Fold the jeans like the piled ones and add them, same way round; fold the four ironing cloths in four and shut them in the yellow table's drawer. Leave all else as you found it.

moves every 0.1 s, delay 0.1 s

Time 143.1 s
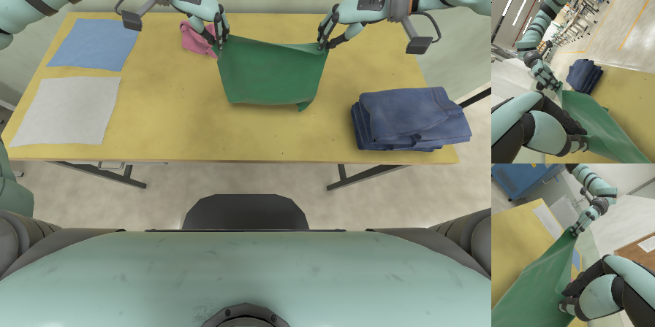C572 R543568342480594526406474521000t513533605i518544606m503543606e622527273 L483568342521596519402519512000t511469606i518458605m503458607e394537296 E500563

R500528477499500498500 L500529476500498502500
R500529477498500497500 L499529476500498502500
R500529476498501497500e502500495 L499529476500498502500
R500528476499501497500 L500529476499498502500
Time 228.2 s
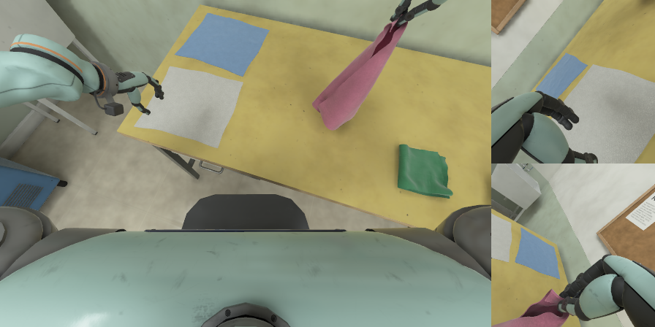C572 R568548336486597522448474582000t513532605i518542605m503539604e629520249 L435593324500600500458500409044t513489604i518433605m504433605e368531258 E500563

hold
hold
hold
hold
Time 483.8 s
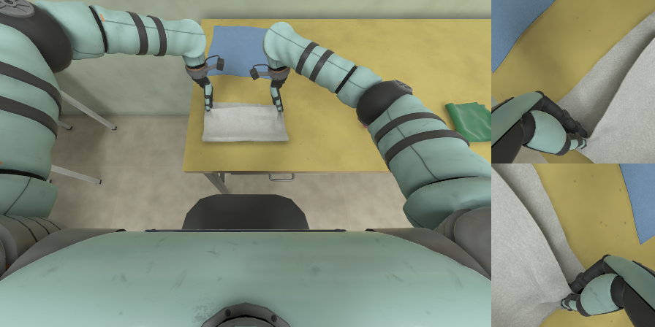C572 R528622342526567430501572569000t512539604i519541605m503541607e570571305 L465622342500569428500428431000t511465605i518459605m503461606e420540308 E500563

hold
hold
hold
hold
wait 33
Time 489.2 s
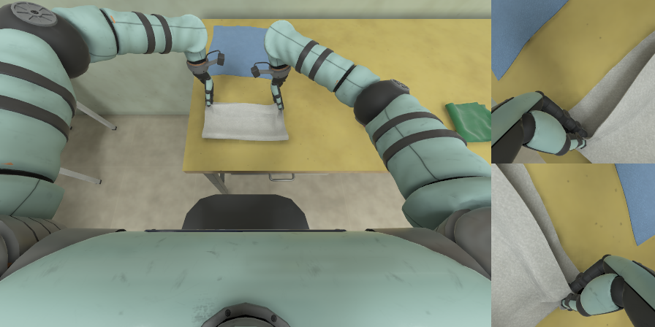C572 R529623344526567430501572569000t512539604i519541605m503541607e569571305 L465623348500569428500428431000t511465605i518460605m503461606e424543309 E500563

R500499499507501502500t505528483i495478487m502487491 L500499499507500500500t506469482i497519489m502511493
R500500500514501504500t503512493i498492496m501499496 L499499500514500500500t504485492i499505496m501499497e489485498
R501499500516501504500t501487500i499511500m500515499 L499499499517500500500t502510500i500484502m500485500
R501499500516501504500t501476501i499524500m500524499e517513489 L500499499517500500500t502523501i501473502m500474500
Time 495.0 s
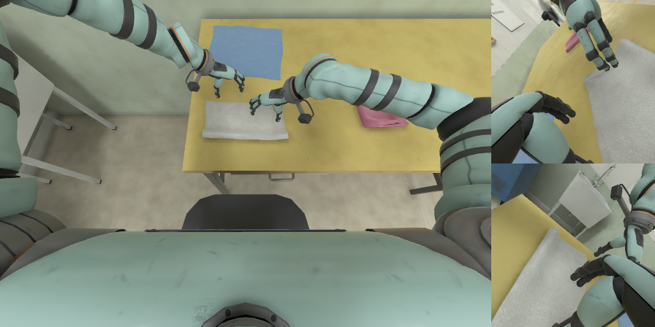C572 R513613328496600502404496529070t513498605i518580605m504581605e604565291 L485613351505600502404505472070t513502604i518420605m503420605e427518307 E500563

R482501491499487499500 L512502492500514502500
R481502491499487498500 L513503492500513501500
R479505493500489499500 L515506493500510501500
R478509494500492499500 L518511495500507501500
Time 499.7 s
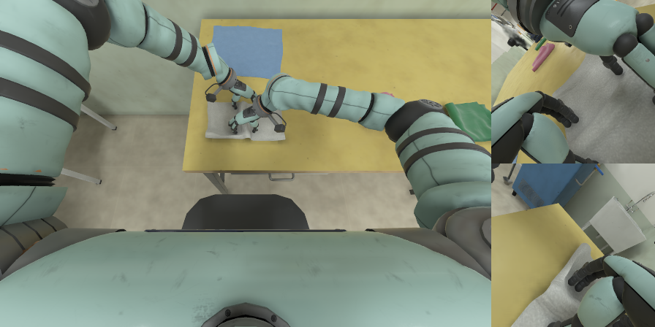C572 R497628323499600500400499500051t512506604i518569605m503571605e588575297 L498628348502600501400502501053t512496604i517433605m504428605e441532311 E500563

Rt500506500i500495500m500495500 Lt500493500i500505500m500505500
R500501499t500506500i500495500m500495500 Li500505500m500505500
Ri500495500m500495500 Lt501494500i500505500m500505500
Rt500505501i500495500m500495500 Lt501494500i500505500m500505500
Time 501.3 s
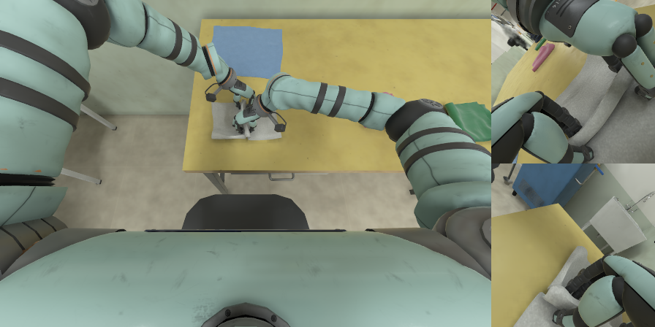C572 R497628323499600500400499500016t512521605i518549606m503550606e588575297 L498627348502600501400502501014t512480605i517456606m504450605e441532311 E500563

R500501499t501508500i500493499m500494500 Lt500491499m500506499
Rt500506500m500495500 L500501499t500496499m500506500
R500502499t500507500i500495499m500494500 Lm500505500
Rt500504499i500498499 L500500499i500503499m500505500
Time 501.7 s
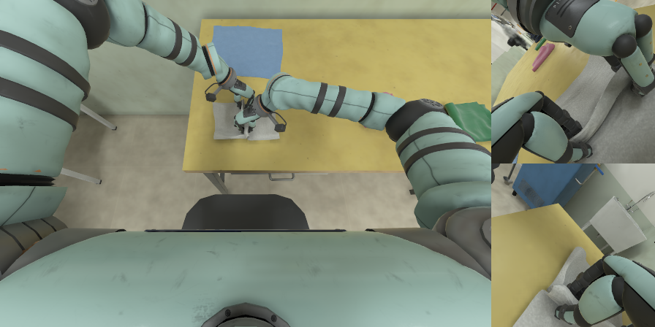C572 R497627323499600500400499500005t512525605i518542605m503544606e588575297 L498627348502600500400502501006t512476605i518459605m504457605e441532311 E500563

Rt502518494i499491496m501495497 Lt501488498m500502499
R499502500t504531487i497483491m501490494 L499501499t503475492i498512495m500505496
Rt505540480i497478487m501487492 Lt504464484i497520489m501510493
R500501499 Lt505462481i496523487m501512493
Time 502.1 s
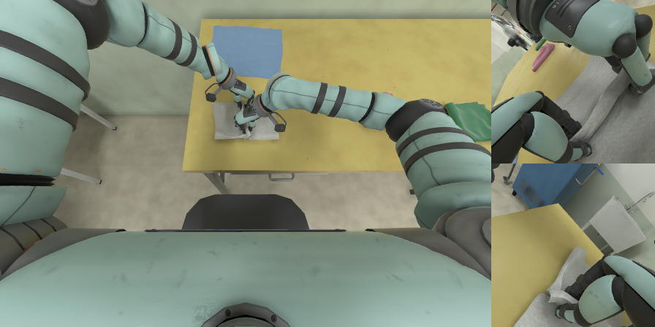C572 R497628323499600500400499500001t513527605i518539604m504541606e588575297 L498627348502600500400502501003t512474605i519460605m503459605e441532311 E500563

Lt505463481i495522487
R500502499i497478487
L499502500m501512493
Lt505463481i496523486
L499501499
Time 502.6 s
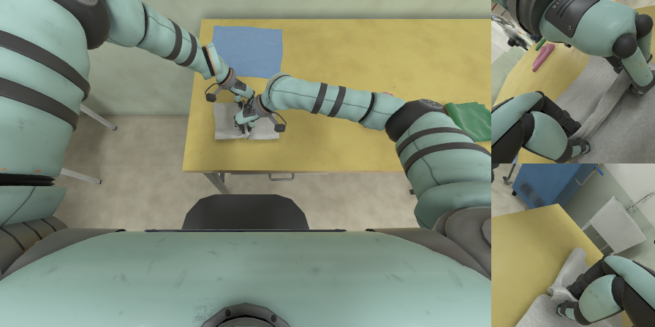C572 R497628323499600501400499500000t512529605i518540605m504542606e588575297 L498627348502600500400502501000t512472605i518460605m504459605e441532311 E500563

Lm501513493
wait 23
L499501500
hold
hold
hold
R500497499 L499497500
R500493499 L499492499
R500489500 L499488499
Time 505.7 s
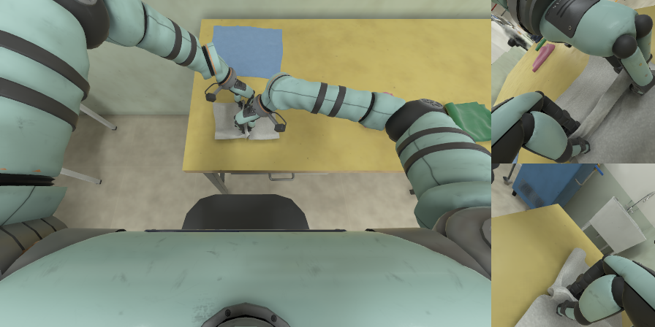C572 R497627323499600500400499500000t512529605i518540605m504542606e588575297 L498627348502600500400502501000t512472605i518459605m503459606e441532311 E500563

R500486499 L499486498
R500485498 L500485498
R500484498 L500485498499500500500
R501485499499500500500 L499486499
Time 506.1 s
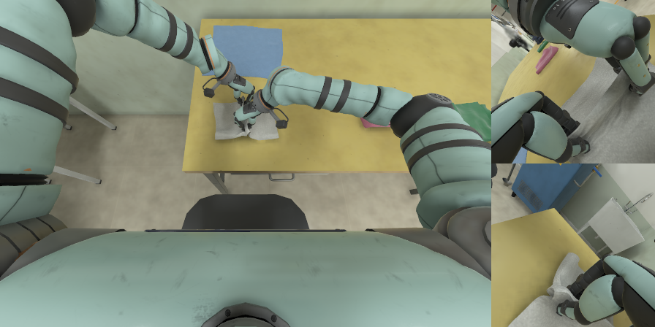C572 R497622323499600500400499500000t512529605i518540605m504542606e589572298 L498622347502600500400502501000t512472605i518459605m503459606e440527310 E500563

R500487499 L499486500
R499487499 L499488499
R500489499 L499489499
R500493499
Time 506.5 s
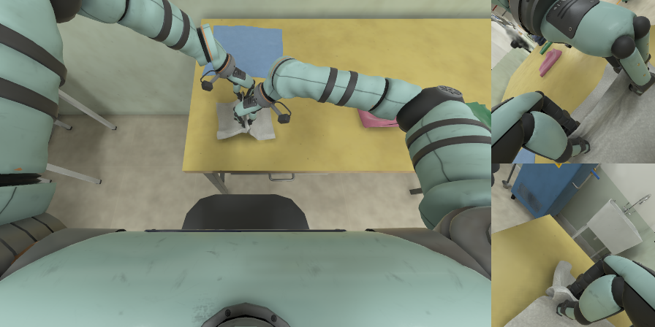C572 R497616323499600500400499500000t512529605i518540605m504542606e589568299 L497616347502600500400502500000t512472605i518459605m503459606e440522309 E500563

L500497498
hold
hold
R500499499
hold
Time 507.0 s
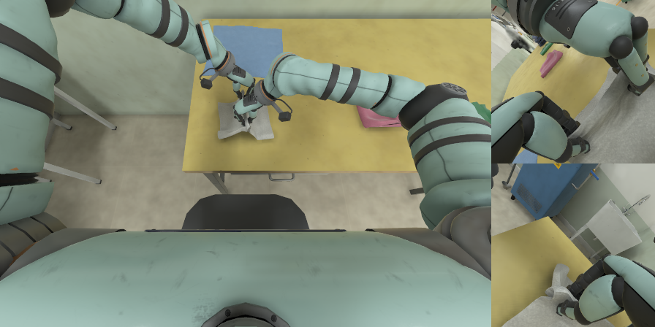C572 R497615323499600500400499500000t512529605i518540605m504542606e589567299 L497615347502600499400502500000t512472605i518459605m503459606e440521309 E500563

R500495499 L500495499
R501488499 L501488499e499496499
R502482499 L501482499e497491497
R502479499 L502478499e500489497
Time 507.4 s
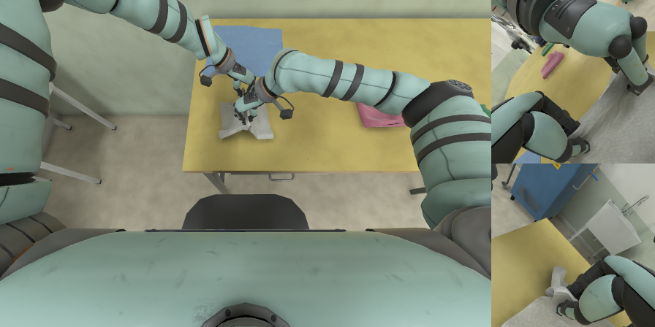C572 R498611323499600500400499500000t512529605i518540605m504542606e590566300 L498611347502600499400502500000t512472605i518459605m503459606e440520308 E500563

R502477499 L503476499e501487496
R502476498 L502476498
R502475498 L502476499
R502477499 L502476499e498490496
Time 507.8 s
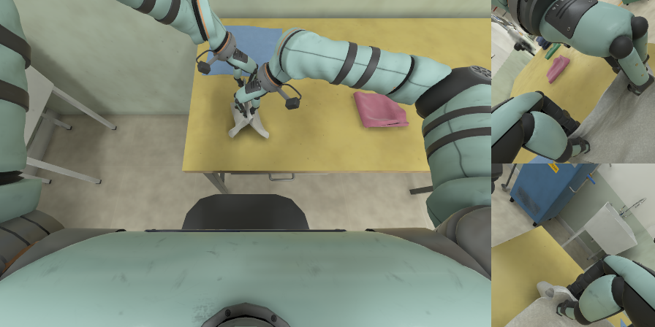C572 R499601322499600500400499500000t512529605i518540605m504542606e591560301 L499601347502600500400502500000t512472605i518459605m503459606e439513306 E500563

R502478499 L502478499e498491496
R501480499 L501481499e499493497
R501486499 L501486499
R501493499 L500493499
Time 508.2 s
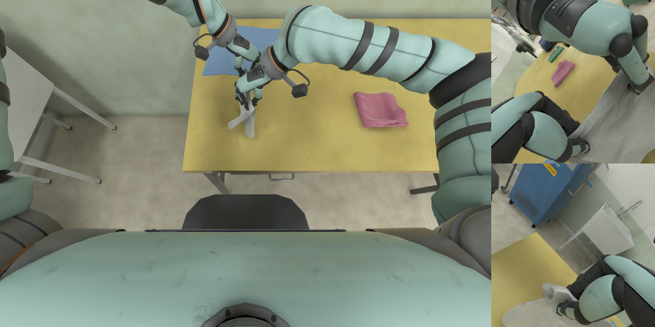C572 R500593323499600500400499500000t512529605i518540605m504542606e592554302 L500593347502600500400502500000t512472605i518459605m503459606e438508304 E500563

L500497499
hold
R499499499
hold
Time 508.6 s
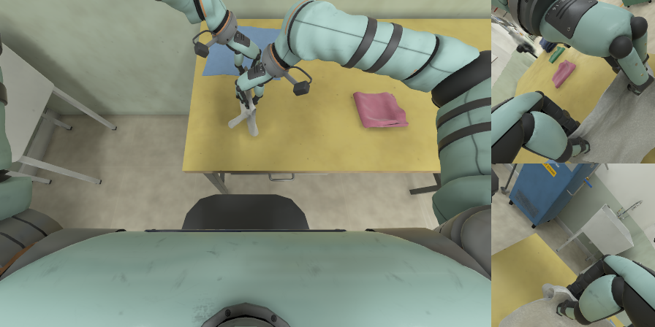C572 R500592323499600500400499500000t512529605i518540605m504542606e593553302 L500592347502600499400502500000t512472605i518459605m503459606e438507304 E500563

hold
L498499499
hold
hold
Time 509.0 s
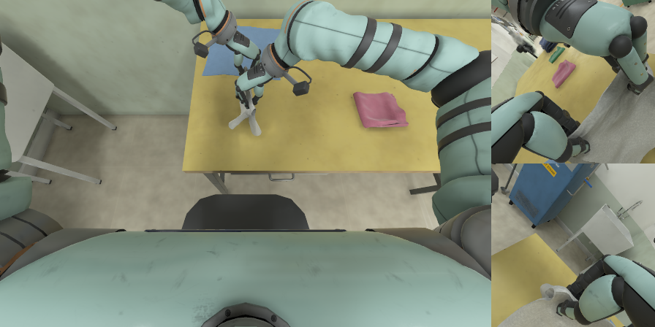C572 R500592323499600500400499500000t512529605i518540605m504542606e593553302 L500592347502600499400502500000t512472605i518459605m503459606e438507304 E500563

hold
hold
L500498498
hold
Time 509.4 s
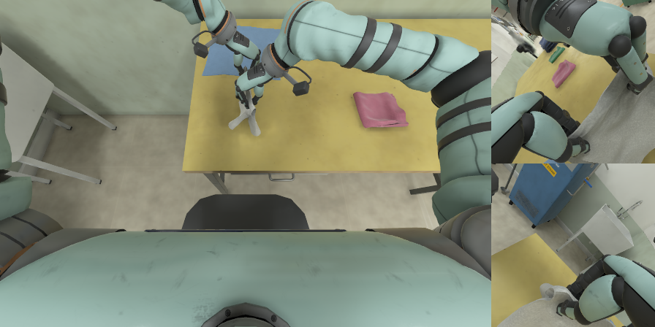C572 R500592323499600500400499500000t512529605i518540605m504542606e593553302 L500592347502600499400502500000t512472605i518459605m503459606e438507304 E500563

hold
hold
hold
hold
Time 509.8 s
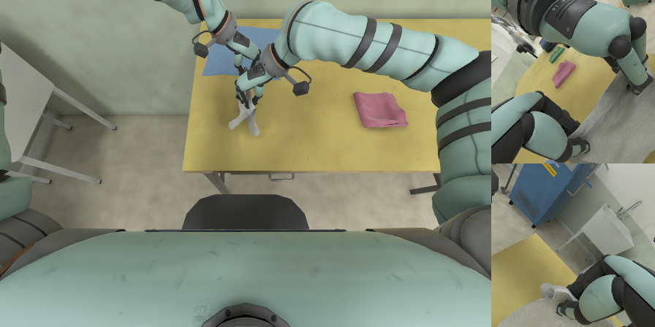C572 R500592323499600500400499500000t513529605i518540605m504542606e593553302 L500592347502600499400502500000t512472605i518459605m503459606e438507304 E500563

hold
hold
hold
hold
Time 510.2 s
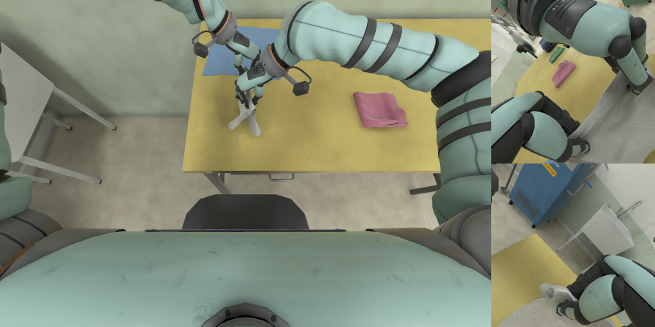C572 R500592323499600500400499500000t513529605i518540605m504542606e593553302 L500592347502600499400502500000t512472605i518459605m503459606e438507304 E500563

hold
hold
hold
hold
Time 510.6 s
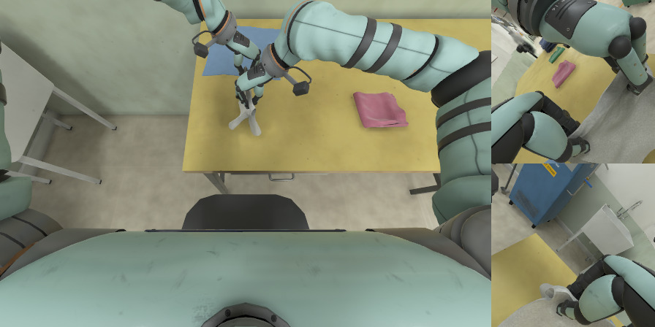C572 R500592323499600500400499500000t513529605i518540605m504542606e593553302 L500592347502600499400502500000t512472605i518459605m503459606e438507304 E500563

hold
hold
R493499499500500502500 L493499499500500503500
R486499499500500504500 L486499499500500506500e497499499
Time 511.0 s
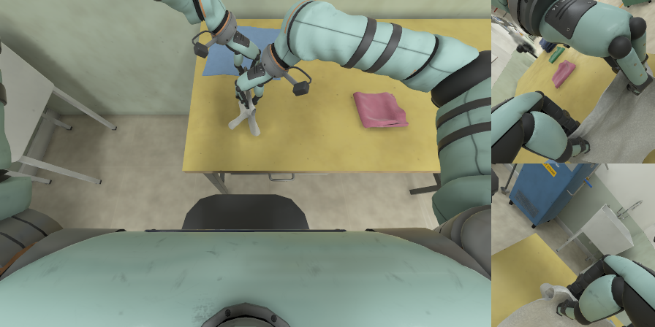C572 R500592323498600500400498500000t513529605i518540605m504542606e593553302 L499592347501600499400501500000t512472605i518459605m503459606e438507304 E500563

R483498499500500505500 L482498499501500507500e492499499
R481498499500500506500 L481498499500500507500e496498499
R480499499501500507500 L480498499500500507500e496497498
R479499498501500508500 L480499498500500508500e497498499
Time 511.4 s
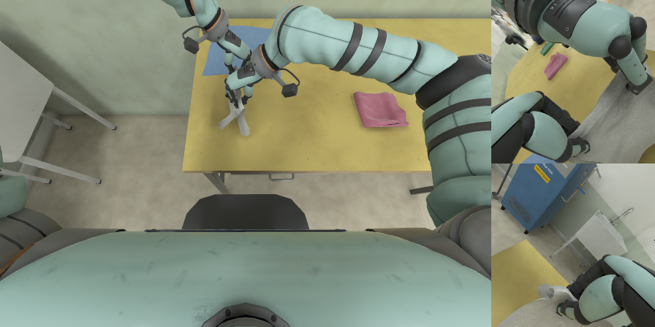C572 R492592323490599499401490500000t512529605i518540605m504542606e589556303 L491592347491600500400491500000t512472605i518459605m503459606e436505302 E500563

R478499499500500508500 L479499499500500509500e497498499
R478499499500500508500 L478498499500500510500e498498499
R477501499500501508500 L477500499500500509500e494500499
R476501499501501508500 L476501499500500508500e494500499
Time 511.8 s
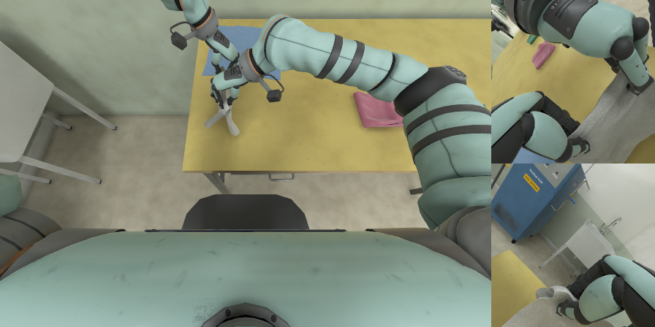C572 R481592323478598499402478500000t512529605i518540605m504542606e584562304 L481592347478597500403478500000t512472605i518460605m503459606e434503301 E500563

R476502499501500508500 L476502499500500508500e495501500
R477505498500500509500 L477504499500500509500e496503501
R482509499500500511500 L482509499500500512500e504506504
R490514499501500513500 L490514499500500513500e512509506
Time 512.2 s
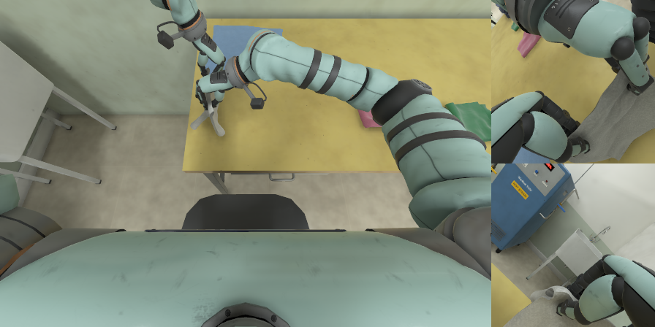C572 R471595323465594499406465500000t512529605i518540605m504542606e577569304 L470595347465594500406465500000t512472605i518460605m503459606e431502301 E500563

R500519499501500513500 L500519499501500512500e520512508
R508523498500500511500 L508523498501500511500e522516509
R513523499500501509500 L513522498500500509500e521519509
R514521498500501507500 L515521499500500507500e520522509
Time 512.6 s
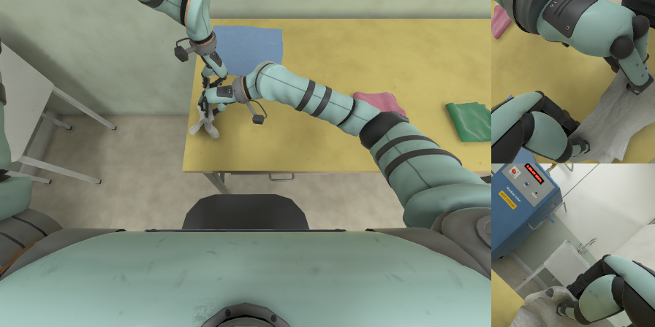C572 R471604323449586500414449500000t513529605i518540605m504542606e578584296 L470604347449586500414449500000t512472605i518460605m503459606e438507304 E500563

R516520498500500506500 L516519499500500506500e519523509
R517517499500500506500e505514489 L517517499501500506500e518522507
R518515499500500505500e507516479 L518515499501500505500e517522505
R518514498500500504500e504518476 L518514498501500504500e517522504
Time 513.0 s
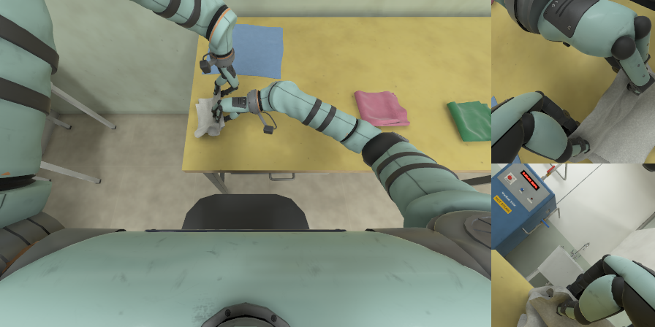C572 R478612323441581500419441501000t513529605i518540605m504542606e583592287 L478612347441581500419441500000t512472605i518460605m503459606e446515307 E500563

R517515497500500504500e503515481 L517514497500500504500e518522503
R516514499500500504500 L516513498500501504500e517524503
R515513500500500503500 L515512500501501503500e514524503
R514512499500500503500 L514512499501500503500
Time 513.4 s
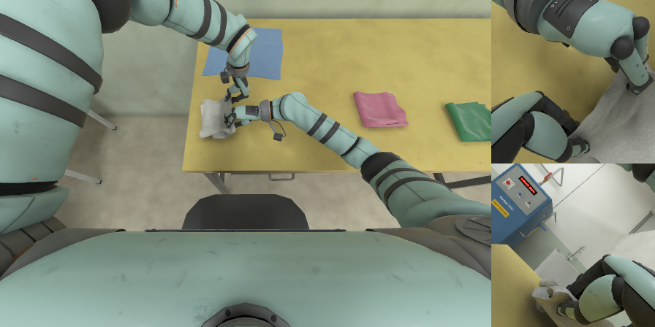C572 R485619323436577500423436501000t513529605i518540605m504542606e585600278 L485619347436577500423436501000t512472605i518460605m503459606e454525309 E500563

R513510499500500503500 L513511498500500502500
R512508499500500502500 L512508499500500502500e511521500
R507505499 L507504499
hold
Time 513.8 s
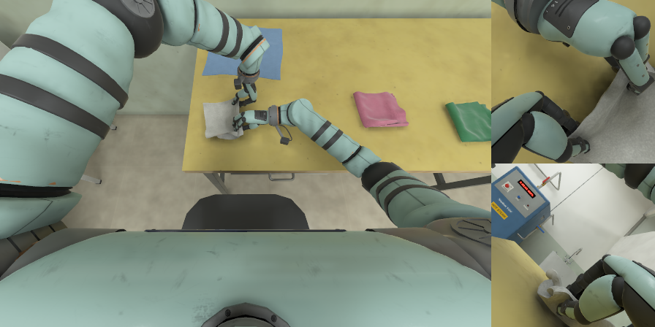C572 R491624323433574500426433501000t513529605i518540605m504542606e587603272 L491624347433574499426433500000t512472605i518460605m503459606e459533308 E500563

hold
hold
hold
hold
R503498499 L502498498
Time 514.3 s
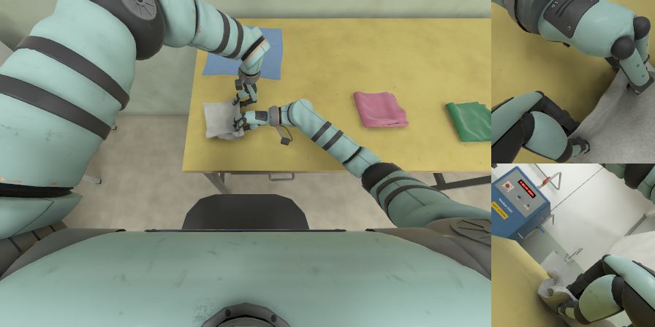C572 R491624323433575500425433501000t513529605i518540605m504542606e587603272 L491624347433574500426433500000t512472605i518460605m503459606e460534308 E500563

R506498499501499500500 L506498498e502508500
R507498498 L509498499e503510499
R508498498 L509498499501500500500e505508499
R508497499 L508499498
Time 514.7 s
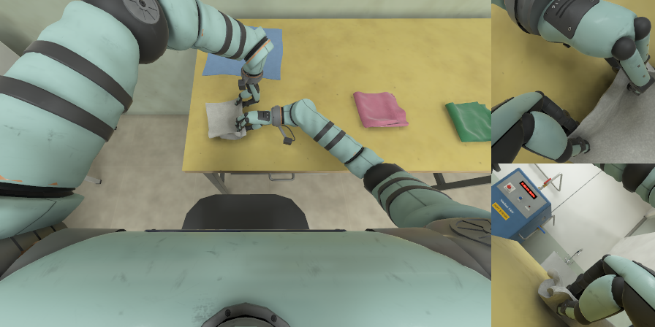C572 R494624323433574500426433500000t513529605i518540605m504542606e588603271 L494624347433574500426433500000t512472605i518460605m503459606e461536308 E500563

R507498499 L507498498
hold
R500498499
R499498499
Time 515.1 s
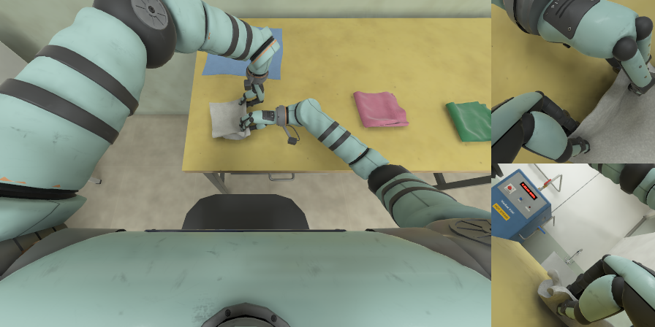C572 R496624322433574500426433500000t513529605i518540605m504542606e590602270 L497624347433574500426433500000t512472605i518460605m503459606e462537308 E500563

hold
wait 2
Rt504533483i497481489m501489493 Lt504467484i497520489m501510494
R499497499t502517493i499496497m500500497 L499497499t502483493i499505496m500499497
Rt501497498i500513501m500515500 Lt501502499i500487501m500488500
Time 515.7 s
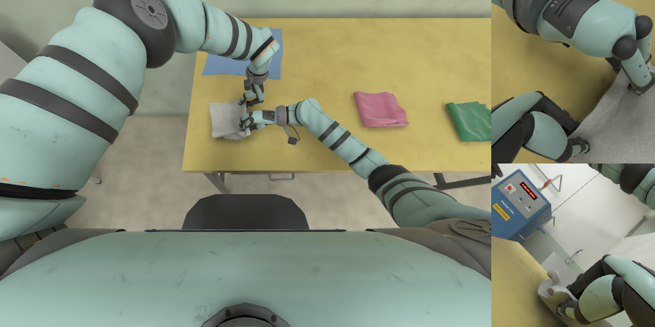C572 R497623322433574500426433500000t512529605i518540605m503542606e590602270 L496624347433574500426433500000t512472605i518460605m503459606e462537308 E500563

R499497499t500490499i500518501m501517500 L499497499t500510500i500482501m500485500
R499497499t500486500i500519500m501515500 L499497498t500513501i499481500m501485500
R499497499t500489501i500512500 L499497498t500510501i499488500m500489500
R499497499t500496501i500505500m500503500 L499497499t500504500i500496500m500495500
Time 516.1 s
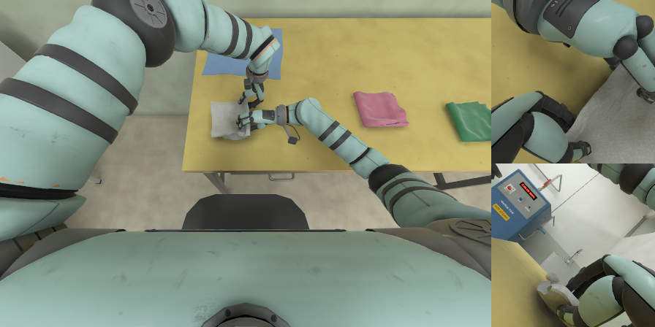C572 R496623322433574500426433500021t513523604i518556606m503557605e590602271 L497623347433574500426433500020t513478604i518444606m503445605e462536308 E500563

R499497499i501500500 L499496499
R499497499i500499500
R501497499 L500497499
R507497499 L506497498
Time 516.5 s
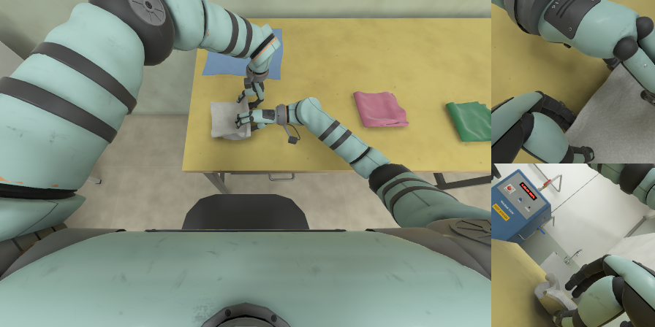C572 R496622322433574500426433500029t513519605i518560605m503560605e591602271 L497622347433574500426433500029t513481605i518440606m503440605e462536308 E500563

R513497499 L513497498
R518497499 L518498498
R520497499 L520497499
R518492499 L518492498
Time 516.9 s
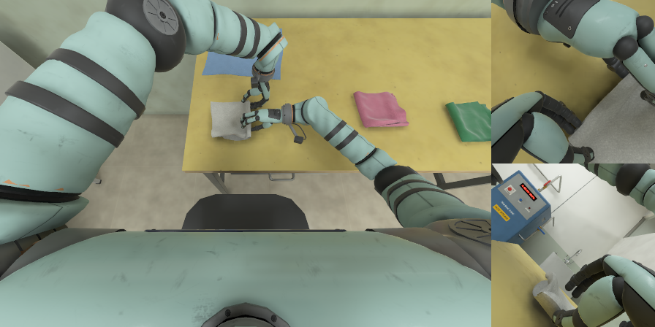C572 R502621322433574500426433500028t513519605i518560605m503560605e594601269 L502622347433574500426433500029t513481604i518440606m503440605e467538306 E500563

R514486499 L514486498
R509480498 L508479499
R505477499 L504476499
R501484499 L501484498
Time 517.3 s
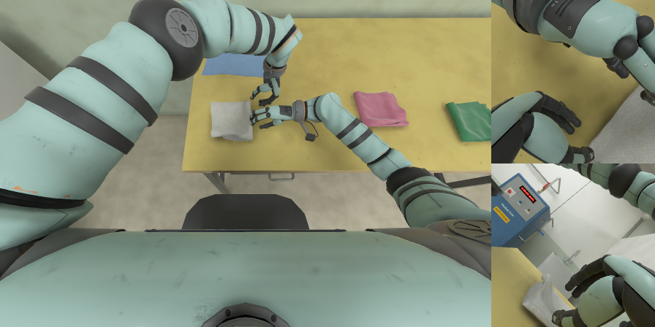C572 R509616322433574500426433500028t513519605i518560605m503560605e599598268 L509616347433574500426433500029t513481604i518440606m503440605e472538304 E500563

L499494498
R499498499
hold
hold
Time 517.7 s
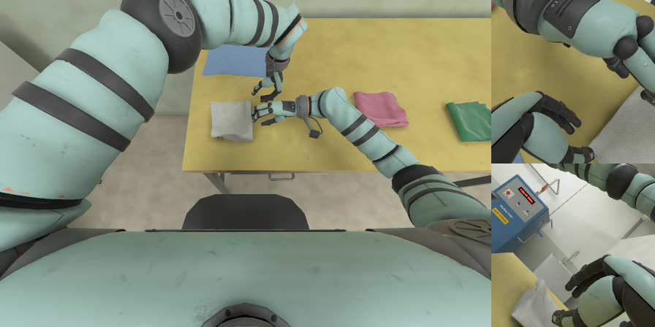C572 R509612322433574500426433500028t513519605i518560605m503560605e601596268 L509613347433574500426433500029t513481604i518440606m503440605e472535304 E500563

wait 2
R498498500 L498498498
hold
R499499499 L498498499
hold
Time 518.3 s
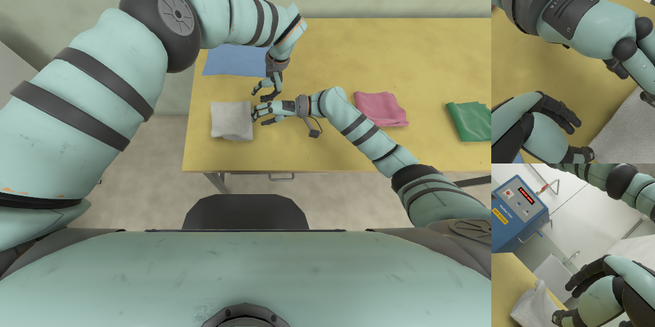C572 R509612323433574500426433500028t513519605i518560605m503560605e601596269 L509612347433574500426433500029t513481604i518440606m503440605e472535304 E500563

hold
B504502500
B513505499
R498499501500500500500 B521508498
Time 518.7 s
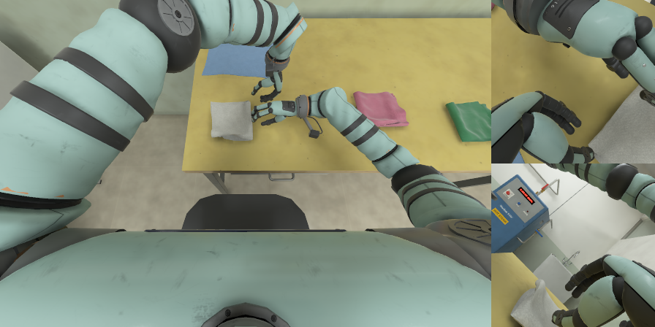C572 R509612323433574500426433500028t513519605i518560605m503560605e600596269 L509612347433574501426433500029t513481604i518440606m503440605e472535305 E500563

B521509499
R498500502500500500500 B512505500
hold
hold
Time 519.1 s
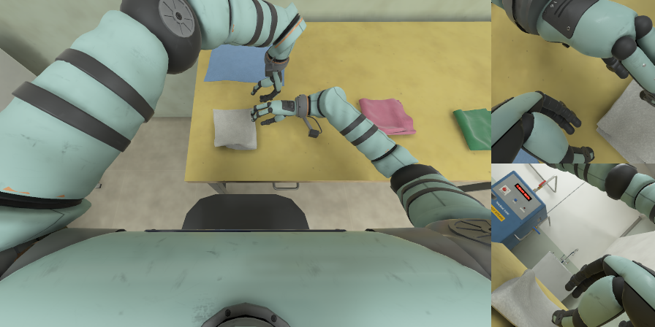C572 R509613322433574499426433500028t513519605i518560605m503560605e601596266 L509613346433574500426433501029t513481604i518440606m503440605e473535301 E500563

hold
hold
hold
hold
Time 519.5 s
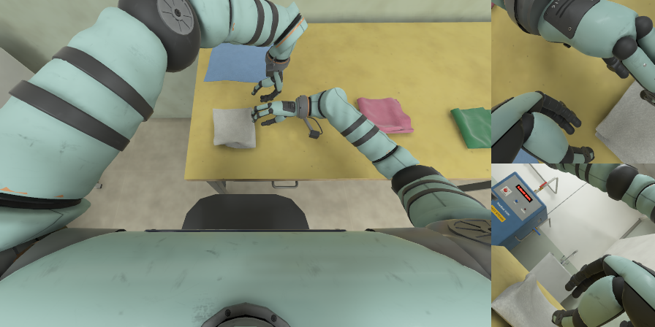C572 R509612323433574500426433499028t513519605i518560605m503560605e600597270 L509612348433574501426433500029t513481604i518440606m503440605e471535305 E500563

hold
hold
hold
R501497499500502499500 L496497498500500496500
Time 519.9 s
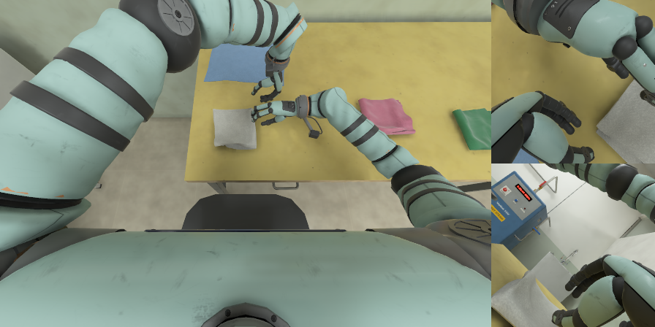C572 R509612322433574500426433500028t513519605i518560605m503560605e601596268 L509612347433574500426433500029t513481604i518440606m503440605e472535304 E500563

R503496501500504497500 L493496500500500491500
R504496502500505496500 L492496501500500489500
R505496502500505496500 L492495500500499489500
R506496501500506497500 L492495500500499489500
